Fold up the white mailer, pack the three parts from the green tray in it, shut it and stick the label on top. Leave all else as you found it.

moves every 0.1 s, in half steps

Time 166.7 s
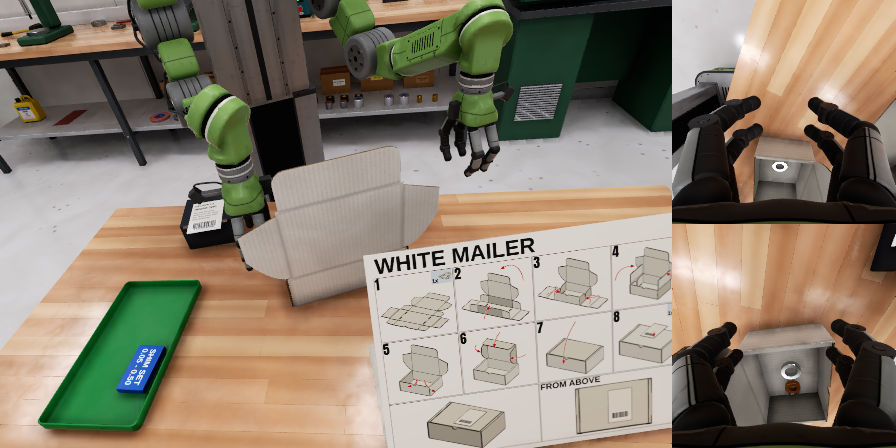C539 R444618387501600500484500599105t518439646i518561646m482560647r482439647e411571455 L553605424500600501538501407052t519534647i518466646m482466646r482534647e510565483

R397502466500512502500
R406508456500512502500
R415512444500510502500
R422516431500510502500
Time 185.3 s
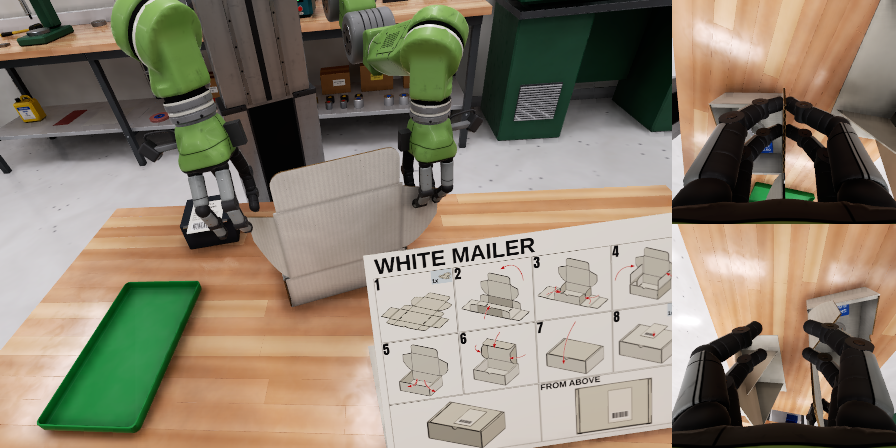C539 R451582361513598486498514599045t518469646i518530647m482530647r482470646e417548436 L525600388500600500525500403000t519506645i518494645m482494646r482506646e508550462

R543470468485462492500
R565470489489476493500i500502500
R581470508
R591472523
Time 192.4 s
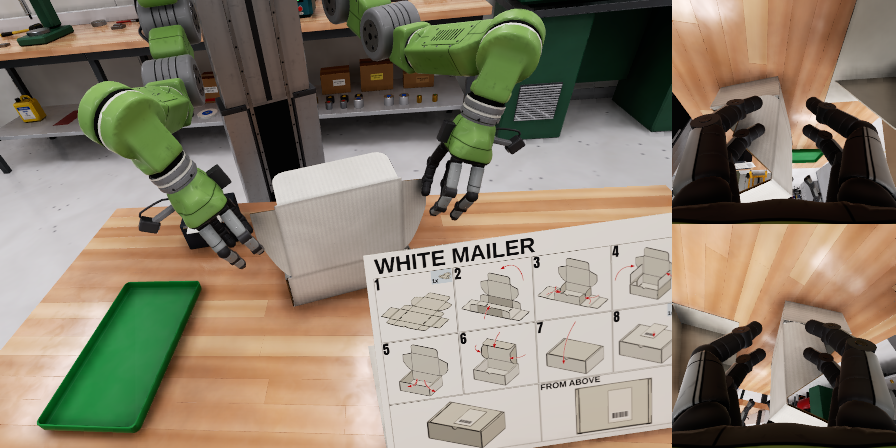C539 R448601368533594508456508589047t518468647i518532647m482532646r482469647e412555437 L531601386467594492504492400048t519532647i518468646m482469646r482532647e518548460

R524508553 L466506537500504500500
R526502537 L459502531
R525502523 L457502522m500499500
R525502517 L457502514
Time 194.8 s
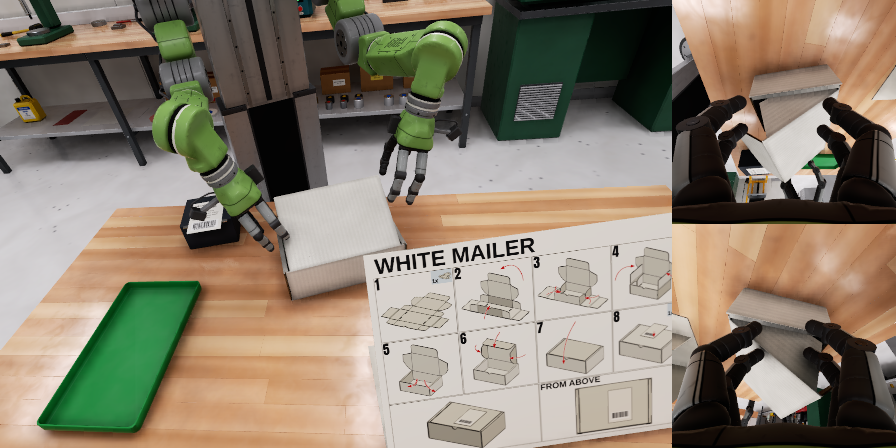C539 R452618394534594507455509589047t518468647i518532647m482531647r482467646e407564463 L516608415472596493508495400089t519553647i518448647m482445646r482553647e504558488

R497506505502500500500m500498499 L483496543510484486500r500506499
Rm500499499r500507500 L459500523509484482500
L432502499507486479500
Rm500501500r500508500 L419506488508488477500
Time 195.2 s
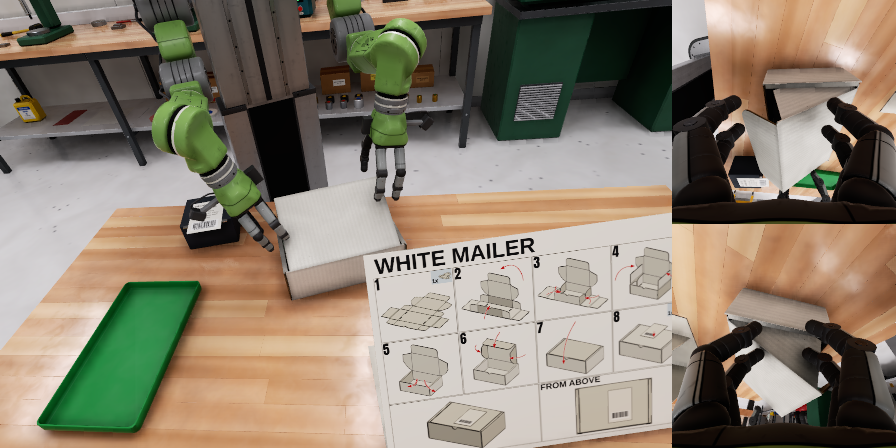C539 R452618394534594508455509589047t518468647i518532647m482530646r482467647e407564463 L506609418486599496519499402095t519556647i518444646m482443646r482556646e500558495

Rm500502500 L418508483507490479500
Rr500508499 L418514482507492481500
L425520479504496484500
L457524473
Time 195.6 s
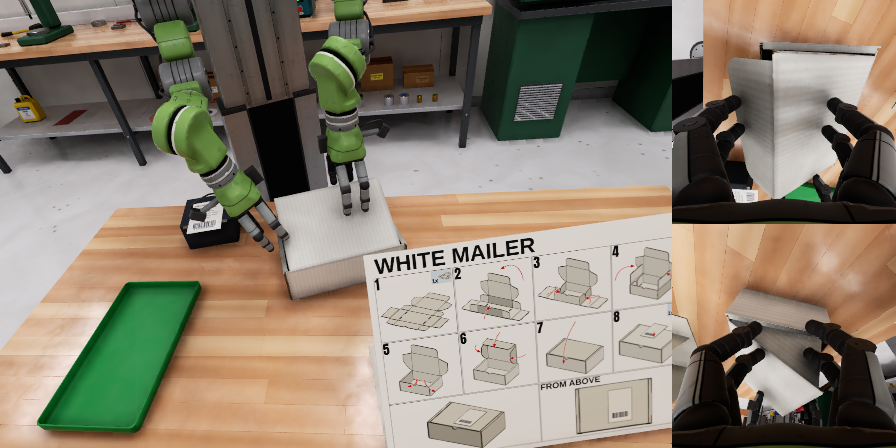C539 R452618394534594508455509589047t518468647i518532647m482532646r482468647e407564463 L490613413500600500523500403095t519556647i518444646m482443646r482556646e498560490

L492526467500500498500
L508526467m500501500
L509524471
L504520483i500502501m500503501
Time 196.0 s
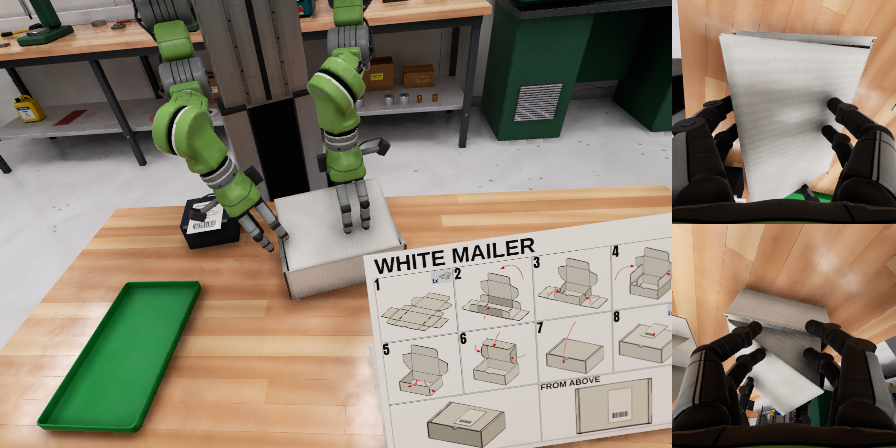C539 R451618394534594508455509589047t518468647i518532647m482532646r482469647e407564463 L491618407500600501524501403098t519556647i518442646m482441646r482556646e498561483

L501514494
L500508500i500503501m500504501
Li500504501m500505501
Rr500502499 Lt500501500
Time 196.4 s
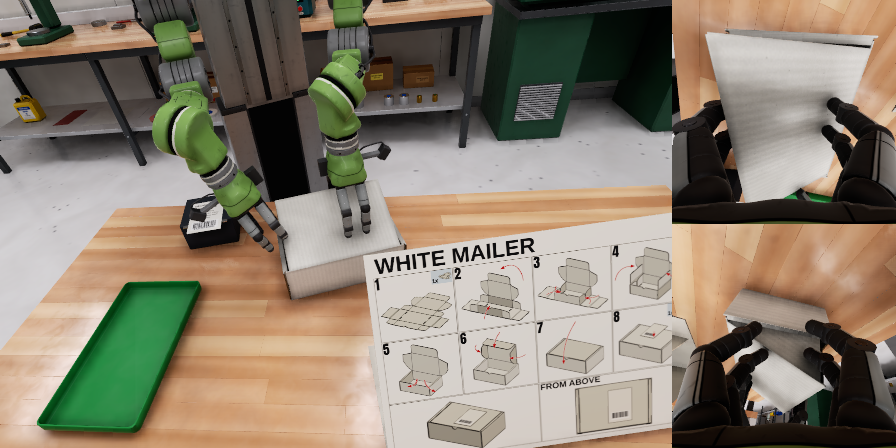C539 R451618394534594508455509589047t518468647i518532647m482532646r482472646e407564463 L491619406500600500524500403098t519556647i518442647m482442646r482556646e498562483

Rr500501499 Li500505501m500506501
Rr500500499
Rr500499500 Lm500506501
Rr500497501 Li500504500
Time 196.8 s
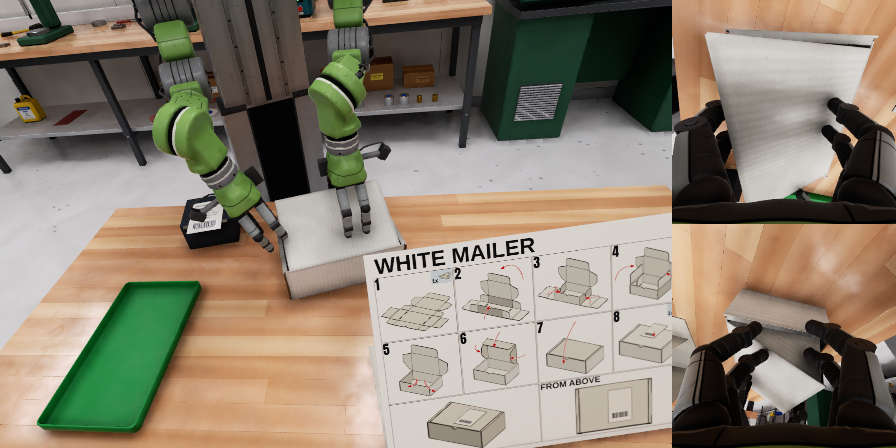C539 R451618394534594508455508589047t518468647i518532647m482532646r482472646e407564463 L491619406500600500524500403097t519556647i518444647m482443647r482556646e498562483

Rr500496501 Lr500500501
hold
Lt499500500
Lm500504500
R499502504r500499500 L501504504r500499500
R498508508500502500500 L502508507500502500500
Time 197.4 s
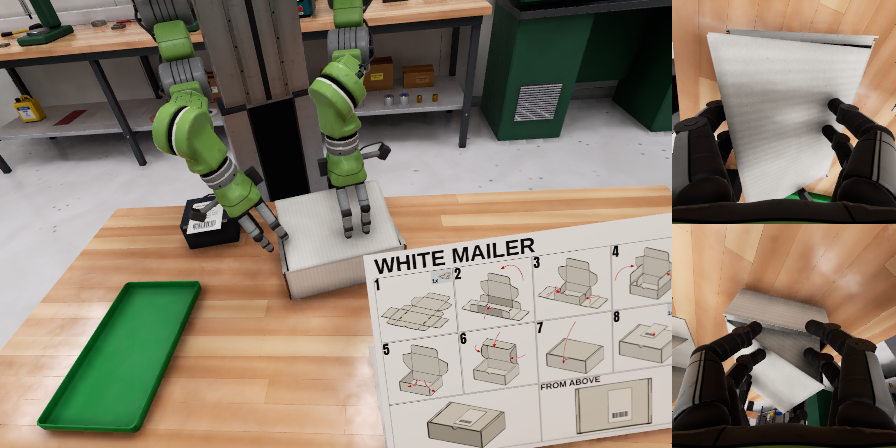C539 R451618394534594508455508589047t518468647i518532647m482532646r482469646e407564463 L491620406500600500524500403096t518557647i518445647m482445647r482557647e498562483

R499514512500504500500 L502512509500504500500i500502500
R500518510 L501514513t500499500
R498516508 L499514514m500503500r500498500
R499510504 L499512512t501498500i500501500r500496500
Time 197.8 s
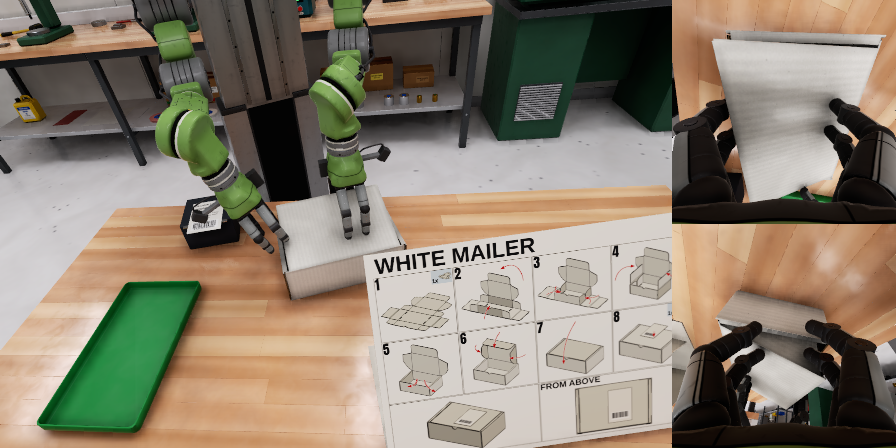C539 R451621396534594507457509590047t518468647i518532647m482532646r482468646e407565465 L491621408500600499522498402098t518559646i518445647m482445647r482560646e498563485

Rr500501501 L499496514m500502500
L498462518t501495501r500493501
L499438512r500493501
R499504504 L501440494t500499500i500499500m500498500r500499500
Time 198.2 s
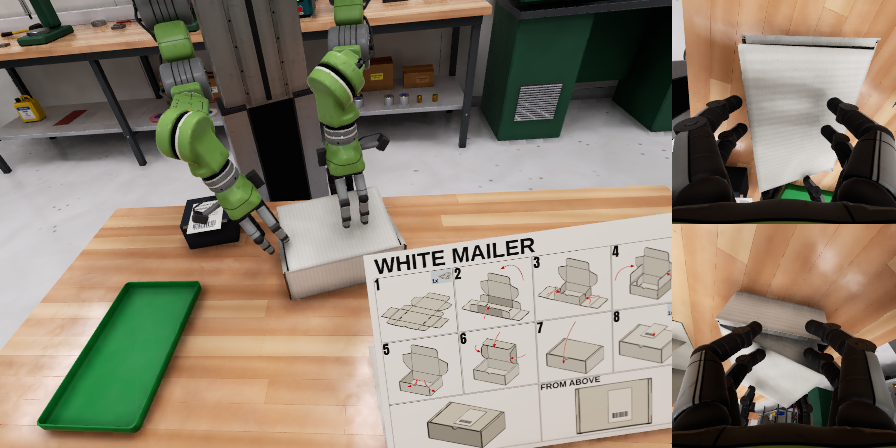C539 R451621396534594507456509590047t518468647i518532647m482532646r482469646e407565465 L491615410500600499522499402094t519555647i518445647m482446647r482554646e498561487

L504462476r500501500
L507488463t500501500r500502500
R500498502500504506500 L509518465t500501500r500502500
R498482501500512516500 L504550483m500499500
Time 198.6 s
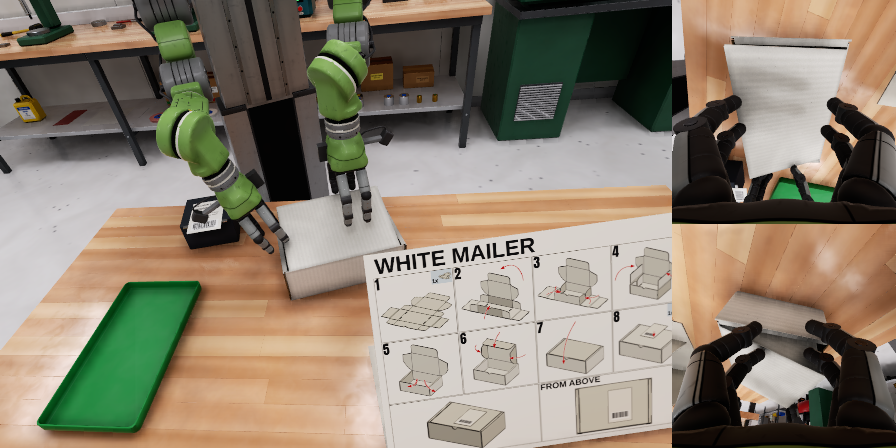C539 R451621396533594507457509590047t518468647i518532647m482532646r482468647e406565465 L492612404500600500522500402095t519556647i518445647m482445647r482555647e498559480

R496466501500518523500 L500562498
R495458503499522527500 L499558504
R495458503499522527500 L499542504
R496460501499522527500 L500528502
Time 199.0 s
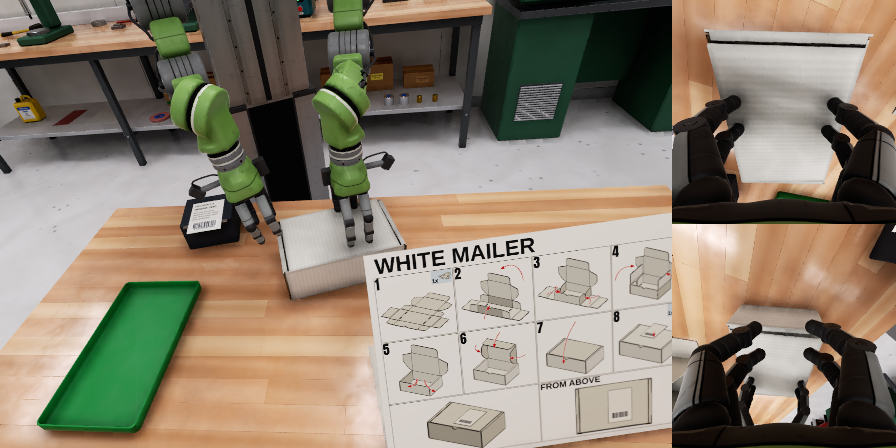C539 R449613396516599503471502596047t518468647i518532647m482532646r482468647e407562463 L492623403500600501522501402096t519556647i518444646m482443646r482556646e498563479

R496468499499516520500 L501516502m500502500
R498484500500508510500 L501512504
Lm500501500
Lr500502501
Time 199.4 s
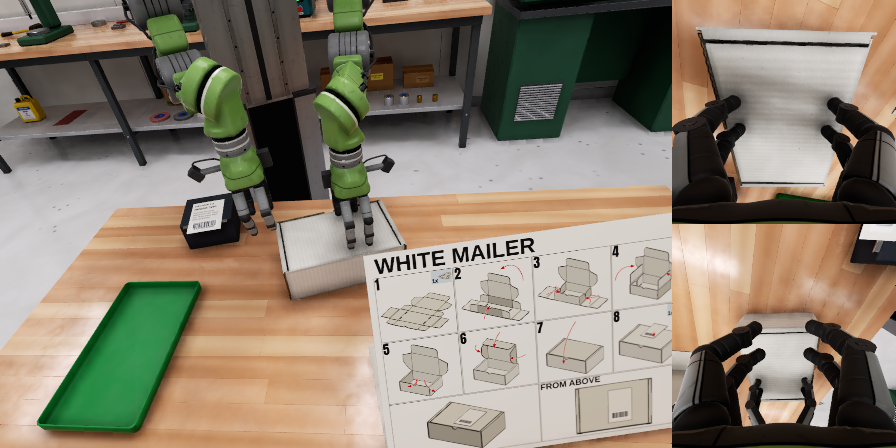C539 R448609396507600501478500598047t518468647i518532647m482532646r482468647e408560461 L492625403500600498522498402096t519556647i518444646m482444646r482555646e498564480

hold
hold
hold
R500500498 Lr500502501
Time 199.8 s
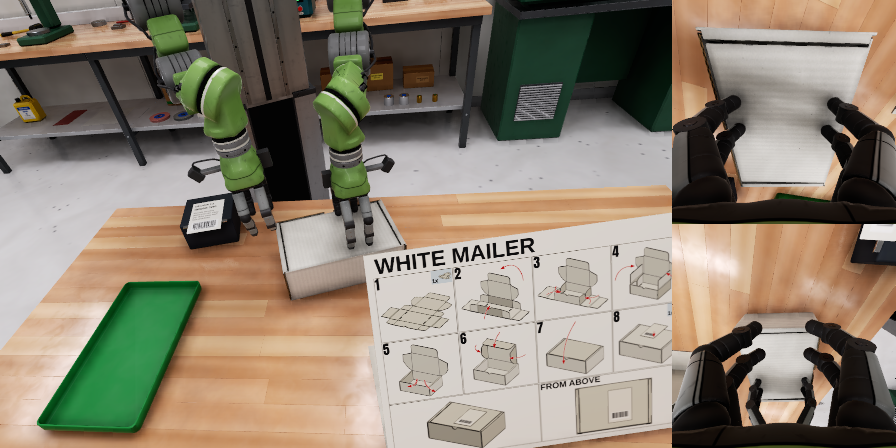C539 R449609396507600501478500598047t518468647i518532647m482532646r482468647e408560461 L492625403500600498522498402096t519556647i518444646m482444646r482555646e498564481

hold
Lr500503501
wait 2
R470482503499500504500 L500470502t500503500i500497500m500496500r500507500
R441464506498500508500 L502434507r500508500
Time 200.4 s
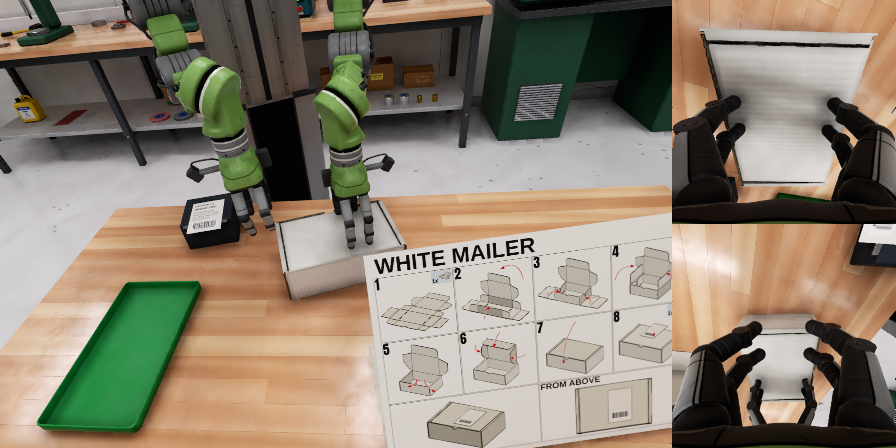C539 R446608395506600501478500598047t518468647i518532647m482532646r482468647e407560462 L492623403500600499522499402097t519556647i518444646m482443646r482558647e498563481

R428456509498500510500 L518426525i500497500m500497500r500503500
R429460511500500510500 L534444552t500495500i500504500m500504500r500498500
R454474509e498486510 L550456556t500489500i500510500m500510500r500491500e509476546
L563464545t500487500i500512500m500512500r500489500
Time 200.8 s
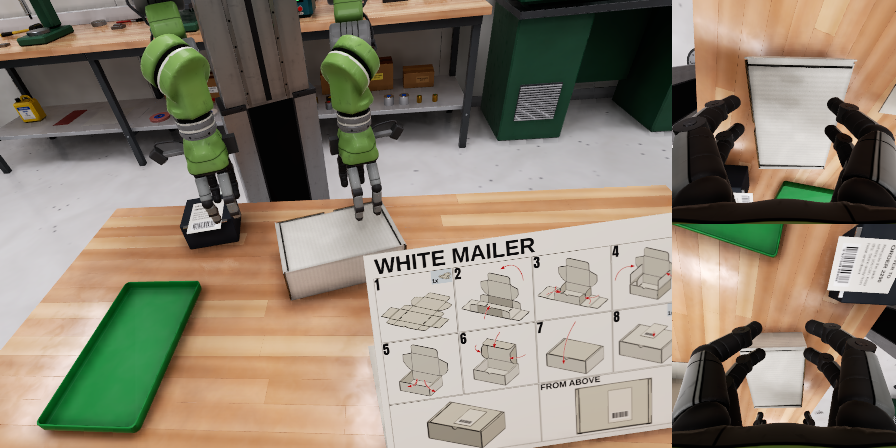C539 R433600397501600500478500598047t518468647i518532647m482532646r482468647e406555467 L499610411500600499522499402092t519554647i518445647m482445646r482559647e499559488

R500498502500500502500 L578470528t500492500i500512500m500512500r500489500
L579478516i500512500m500512500r500489500
L550486506t500498500i500512500m500512500r500489500
L517496504t500496500i500512500m500512500r500489500
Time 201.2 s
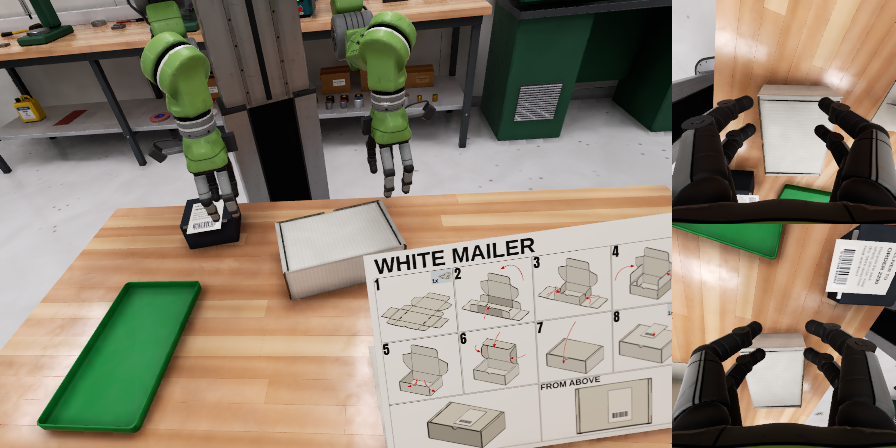C539 R433600397500600500478500598047t518468647i518532647m482532646r482468647e406555467 L513605415499600500522500402070t519546647i518460647m482459646r482545647e501556490

L501498502t500494500i500505500m500505500r500488500
Lt500492500i500505500m500505500r500490500
Lt500489500m500503500r500495500
Lt500495500r500496500
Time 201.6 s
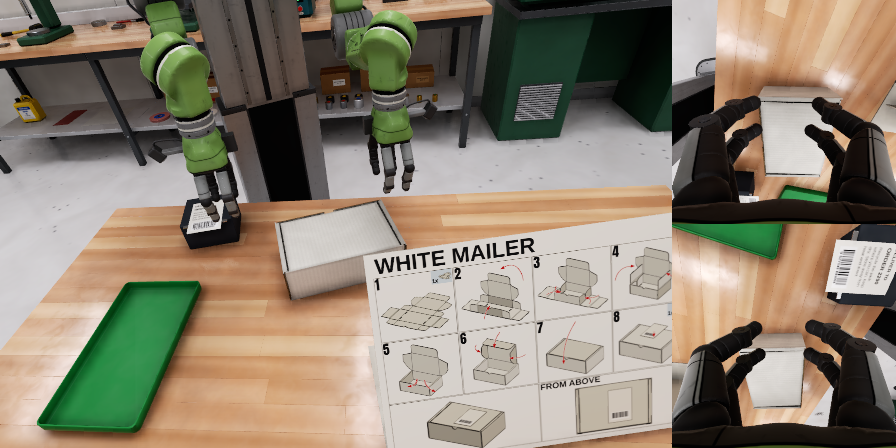C539 R433600397500600500478500598047t518468647i518532647m482532646r482468647e406555467 L513605415500600500522500402054t519537647i518467647m482466647r482534647e501556490

Lt500495500m500502500
R500500502 Lt500496499i500508499m500508499r500491498
Lt500498500i500501500m500501500r500499500
L500498502
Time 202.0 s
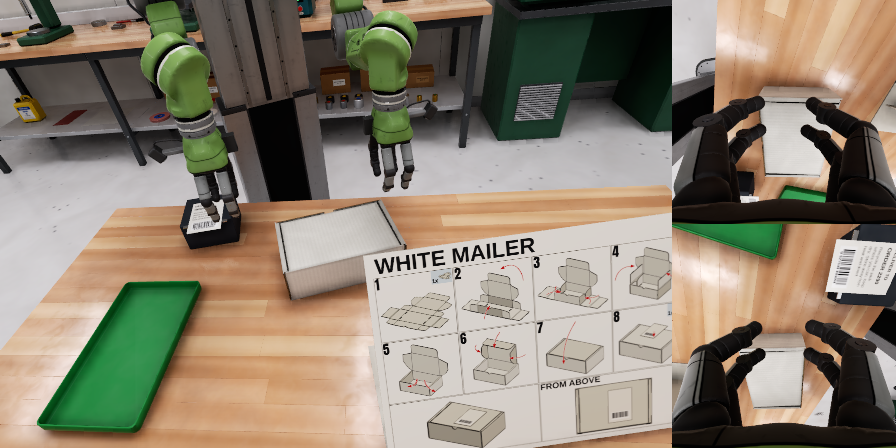C539 R433600397500600500478500598047t518468647i518532647m482532646r482468647e406555467 L513605415500600500522500402044t519531646i518471646m482471646r482528646e501556490

hold
hold
Li500499500 B499501497
B498503488
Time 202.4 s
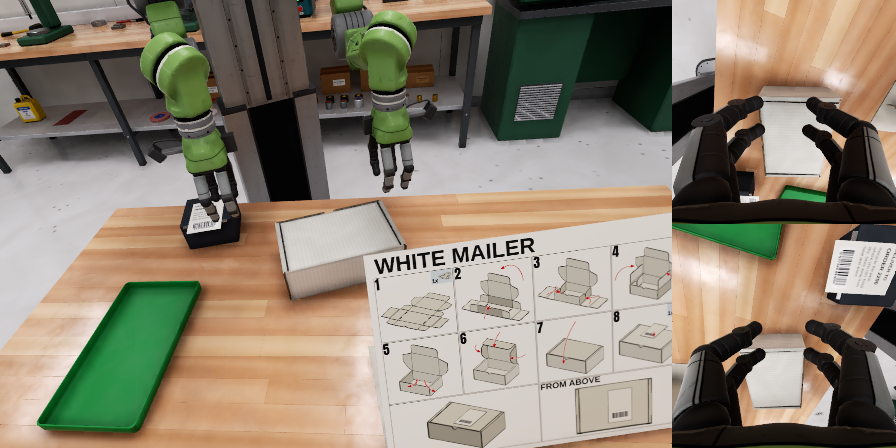C539 R432600397500600500479500598047t518468647i518532647m482532646r482468647e406555467 L513605415500600500521500402047t519532647i518469647m482469646r482531647e501556490

B496505475
B493508462
B491511450
B489513441
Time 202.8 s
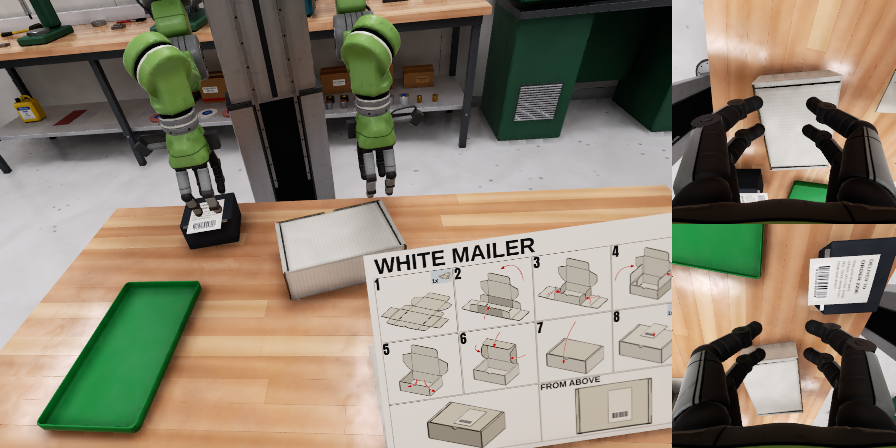C539 R422600404500600500491500600047t518468647i518532647m482532646r482468647e404555475 L504605411500600500509500400047t519532647i518469647m482469646r482531647e501556488

B488514433
B487516427
B487517424
B487517424
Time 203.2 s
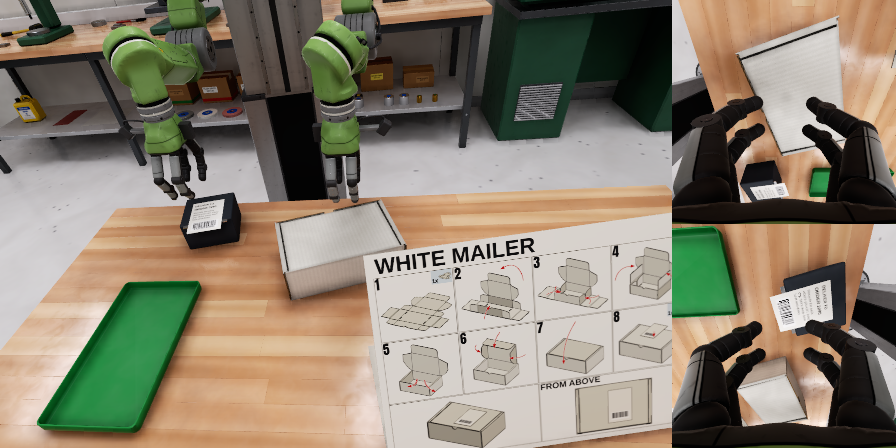C539 R407600419500600500513500599047t518468647i518532647m482532646r482468647e405555492 L489605409500600500487500401047t519532647i518469647m482469646r482531647e502556484

B487516425
B488515429
B489514435
B490512444
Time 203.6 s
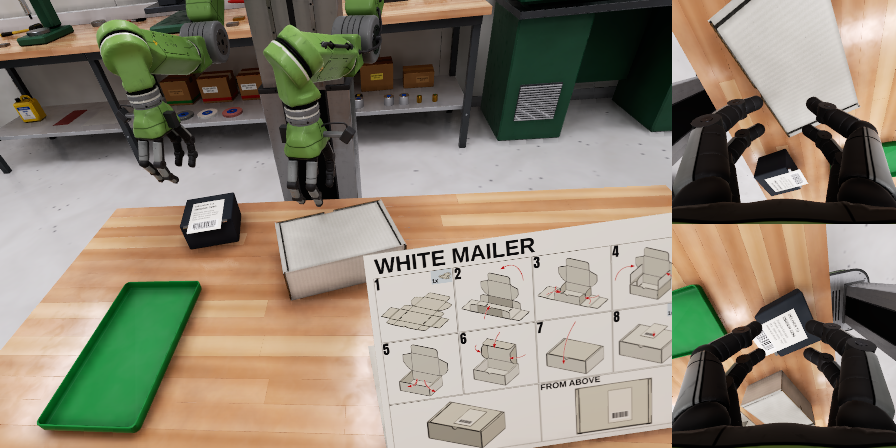C539 R396600436500600500533500595047t518468647i518532647m482532646r482468647e409555508 L474605409500600500467500405047t519532647i518469647m482469646r482531647e502556479

B492510455
B494507467
B496504479
hold
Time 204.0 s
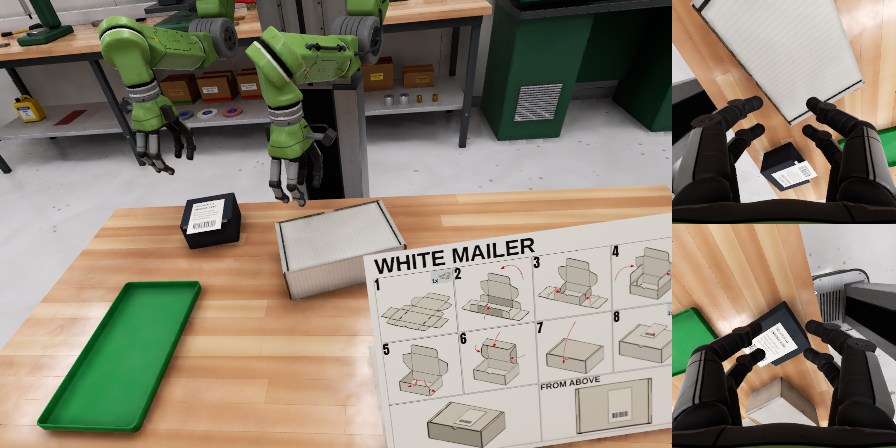C539 R392600443500600500541500591047t518468647i518532647m482532646r482468647e412555515 L467605410500600500459500409047t519532647i518469647m482469646r482531647e502556477

hold
hold
hold
hold
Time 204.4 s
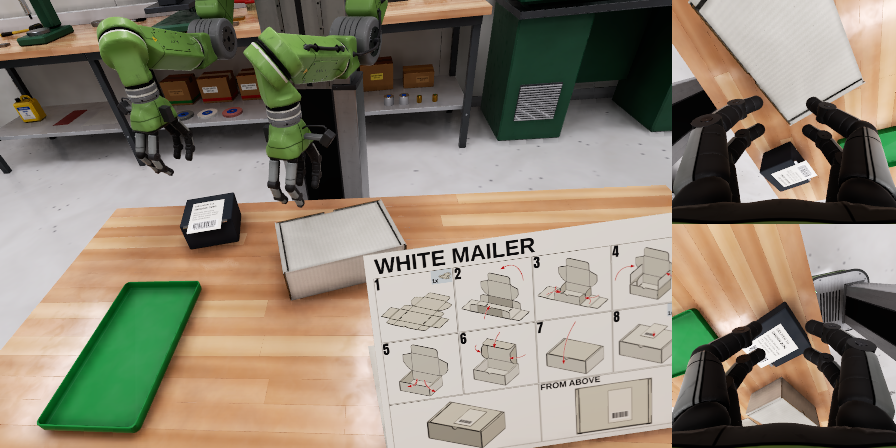C539 R392600443500600500541500591047t518468647i518532647m482532646r482468647e412555515 L467605410500600500459500409047t519532647i518469647m482469646r482531647e502556477

hold
R516508479504486499500 L546498489
R530518456506472500500 L589498475
R536522445508466500500 L604500462
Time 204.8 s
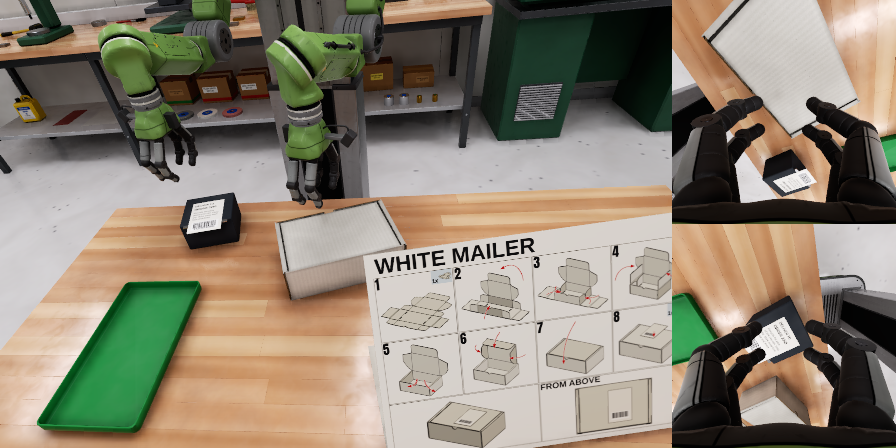C539 R396603437500600504528497596047t518468647i518532647m482532646r482468647e410555510 L479605406500600500459500409047t519532647i518469647m482469646r482531647e503555478

R536524445508464500500 L600502453
R534522447507464498500 L597500444
R534522447507466498500 L595498443
R534522449507466498500 L597498452
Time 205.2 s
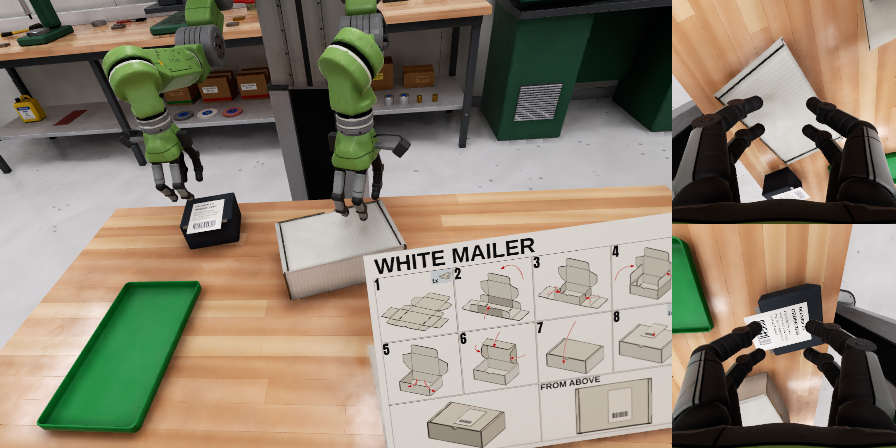C539 R403608425499599511502489599047t518468647i518532647m482532646r482468647e409555497 L499605394499600500459500409047t519532647i518469647m482469646r482531647e505554471

R533526451509468498500 L601498466
R527542457515476500500 L608498482
R519554466518484500500 L608498496
R509538482512492501500 L609498509
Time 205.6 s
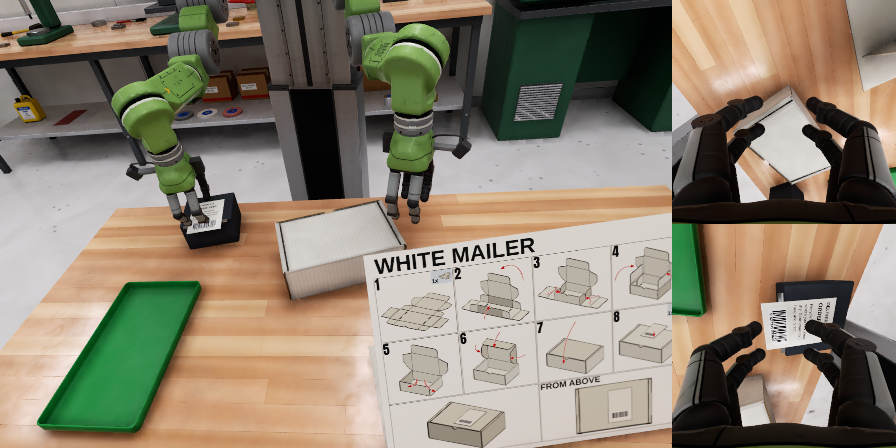C539 R408618417497597522486477596047t518468647i518532647m482532646r482468647e410554481 L522605391499600500459500409047t519532647i518469647m482469646r482531647e509552466

L601498515
R499500504 L562498516
L520496511
hold
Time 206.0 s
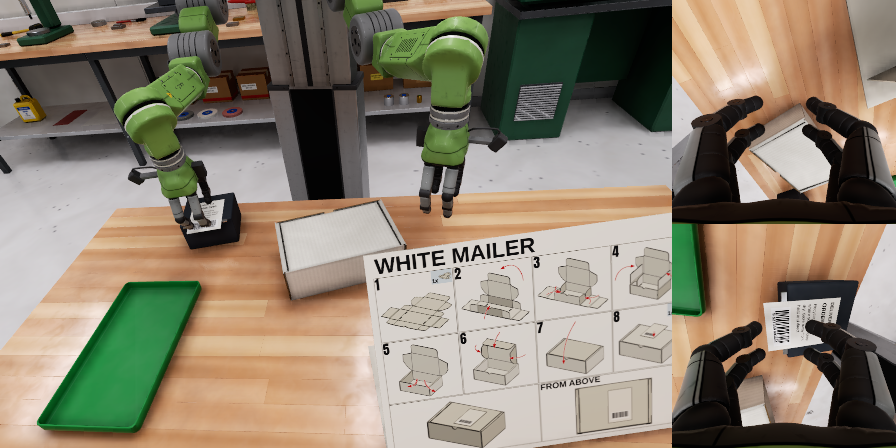C539 R408618417497597522486478596047t518468647i518532647m482532646r482468647e410554480 L534605393500600500459500409047t519532647i518469647m482469646r482531647e512552466

L498500501
L498500500
hold
L498498501
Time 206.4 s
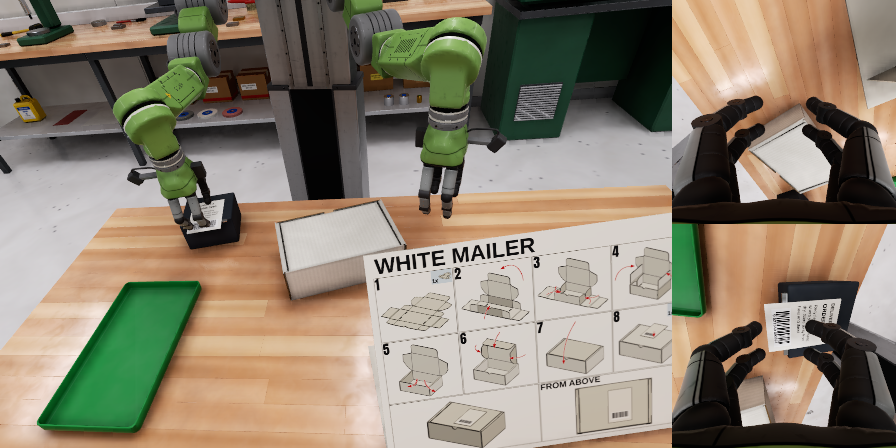C539 R408618416497597522486478596047t518468647i518532647m482532646r482468647e410555480 L534605392500600500459500409047t519532647i518469647m482469646r482531647e512552466

R497498503 L496498501
hold
hold
hold
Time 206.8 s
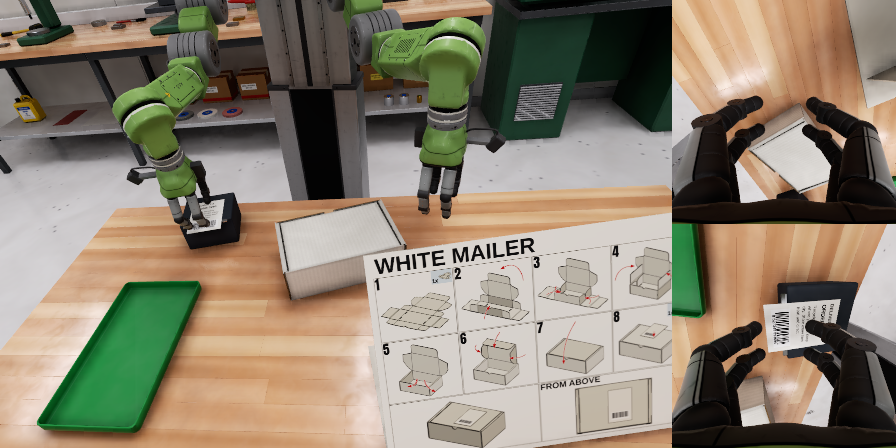C539 R408618416497597522486478596047t518468647i518532647m482532646r482468647e410555480 L533605392500600500459500409047t519532647i518469647m482469646r482531647e512552466

R500518502
R500534502502500500500
R500542502
R499538504502500500500
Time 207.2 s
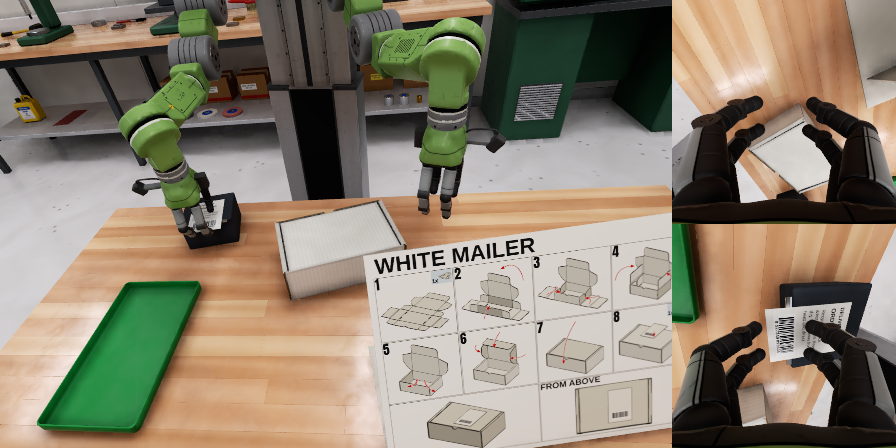C539 R408625416496597524486476596047t518468647i518532647m482532646r482468647e410557479 L533605392500600500459500409047t519532647i518469647m482469646r482531647e512552466

R498524524
R494506540498500500500
R493494535488500499500
R497490520476500496500
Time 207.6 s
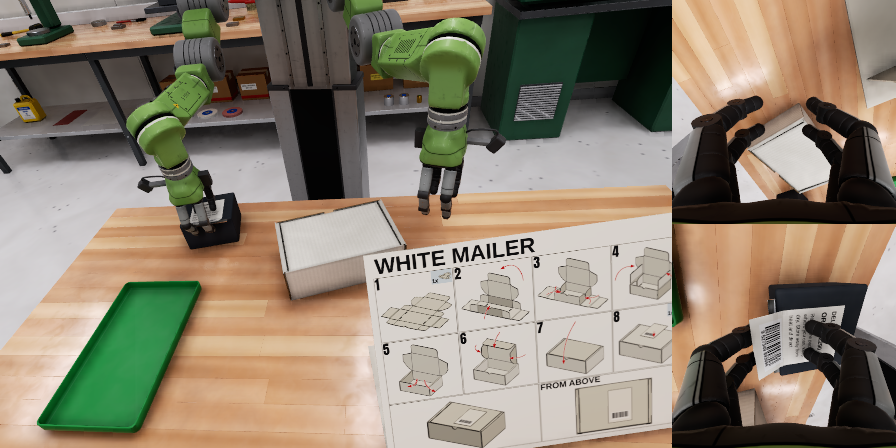C539 R407626422497598518486481597047t518468647i518532647m482532646r482468647e410559486 L533605392500600500459500409047t519532647i518469647m482469646r482531647e512552466

R500486510472500495500
R499486506474500496500 L500498502
R497490503484500498500
hold
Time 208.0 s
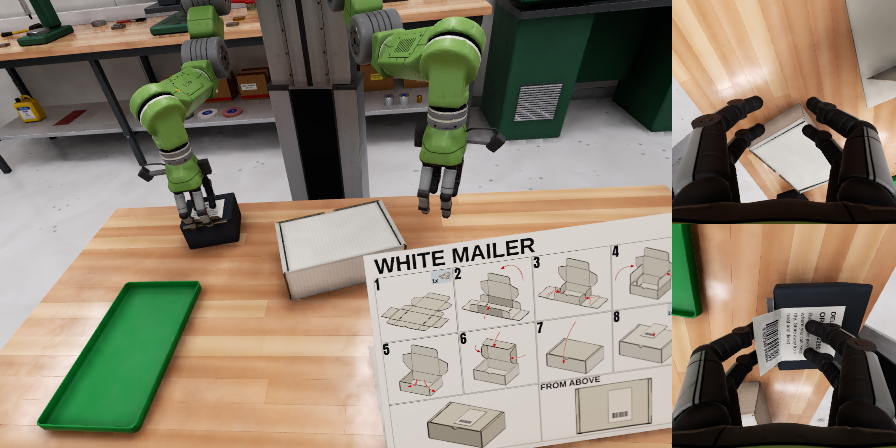C539 R407624422499600503486497599047t518468647i518532647m482532646r482468647e410562497 L533605392500600500459500409047t519532647i518469647m482469646r482531647e512552466

hold
Rt500503500i500497500m500498501r500504500
Rt500505500i500495500m500495501r500506500
Rt500505500i500495500m500495500
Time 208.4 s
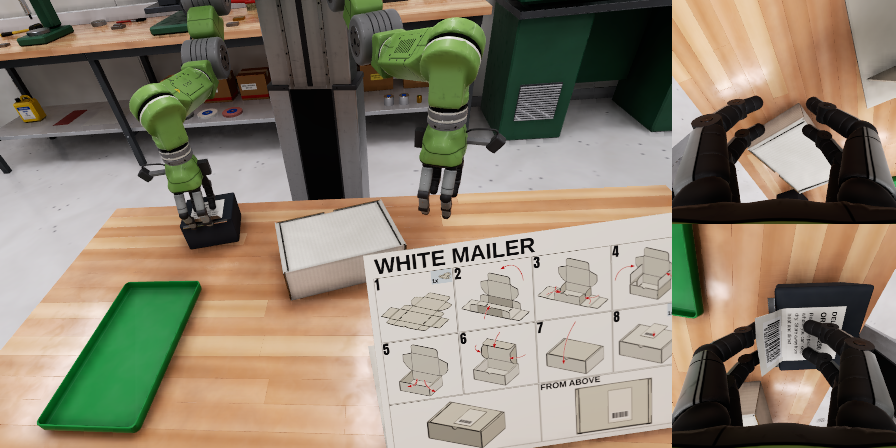C539 R407624422499600504486496599041t518472647i518529647m482529647r482472647e410562497 L533605392500600500459500409047t519532647i518469647m482469646r482531647e512552466

Rt500505500i500495500m500494500r500506500
Rt500505500i500495500m500494500r500506500
Rt500505500i500495500m500495500r500506500
Rt500505500i500495500m500494500r500506500
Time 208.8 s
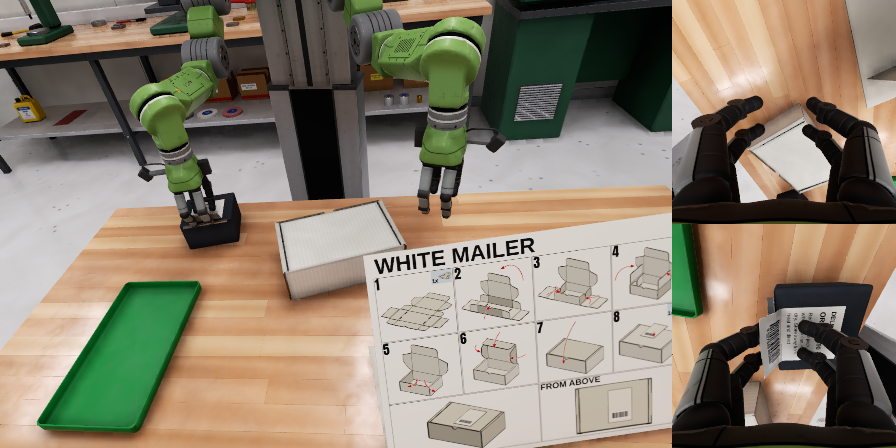C539 R407624422499600504486496599031t518477647i518524647m482524647r482478647e410562497 L533605392500600500459500409047t519532647i518469647m482469646r482531647e512552466

Rt500505500i500495500m500494500r500506500
Rt500505500i500495500m500494500r500506500
Rt500505500i500495500m500494500r500506500
Rt500505500i500495500m500494500r500506500
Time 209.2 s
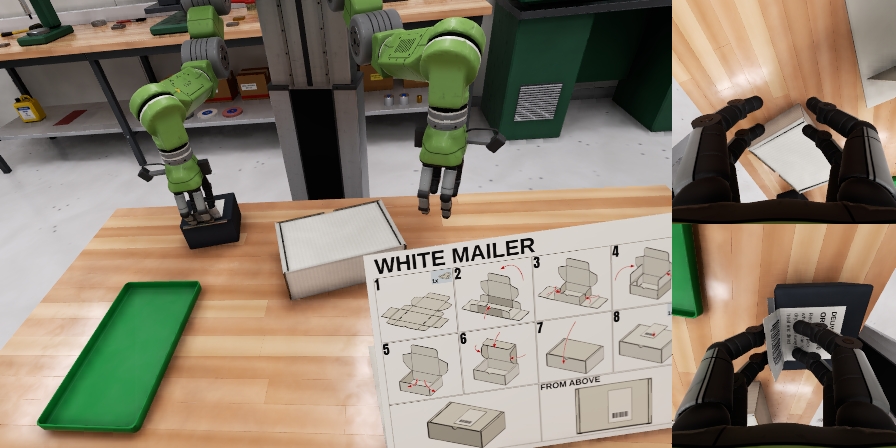C539 R407624422499600504486496599018t518484647i518518647m482516647r482485647e410562497 L533605392500600500459500409047t519532647i518469647m482469646r482531647e512552466

Rt500505500i500495500m500494500r500506500
Rt500505500i500495500m500494500r500506500
Rt500505500i500495500m500494500r500506500
Rt500505500i500495500m500494500r500506500
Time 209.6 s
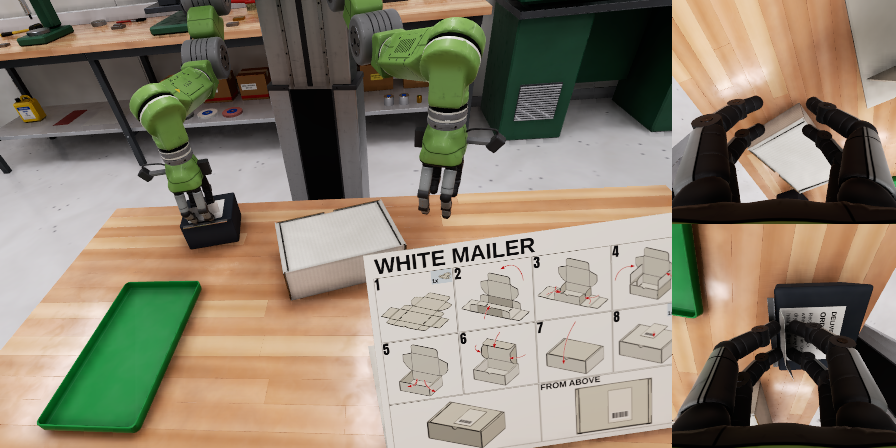C539 R407624422499600504486496599006t518490647i518512647m482510647r482492647e410562497 L533605392500600500459500409047t519532647i518469647m482469646r482531647e512552466

Rt500505500i500495500m500494499r500505499
Rt500505500i500495500
Ri500495500m500499499r500502499
Rt500505498i500492497m500491496r500510496
